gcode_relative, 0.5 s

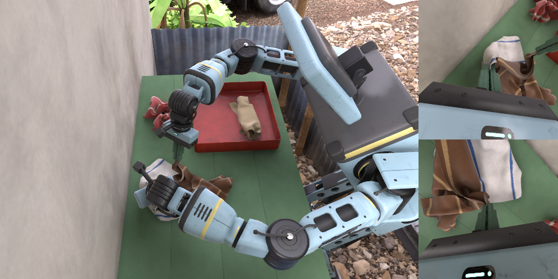R 644 -17 84, 14 18 -97, 79 -61 1, 2. L 728 133 105, 30 -57 -76, -89 -47 0, 2. Base. Camera 583 736 974, -4 -68 -73, -100 6 0

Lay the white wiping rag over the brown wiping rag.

T1 G91 G1 X12.8 Y-2.2 Z-48.7 A-1.8 B1.5 C-4.3 S0.0
T2 G91 G1 X0.0 Y0.0 Z0.0 A0.0 B0.0 C0.0 S3.0
